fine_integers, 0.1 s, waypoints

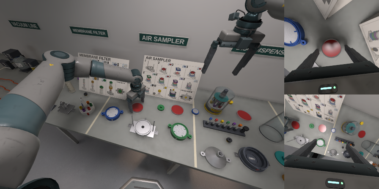R 605 -302 368, 0 0 -100, 0 -100 0, 128. L 627 97 26, 0 0 -100, 83 -56 0, 112. Base. Camera 136 8 671, 68 7 -73, 11 -99 0
60524,-30169,36821,-31409,9,33,12800,62677,9722,2617,27713,14781,-34,11200,0,0,0

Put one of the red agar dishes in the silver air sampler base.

60541,-30212,36831,-31410,3,13,12800,62618,9798,2004,27661,14836,-3,11200,-12,73,0
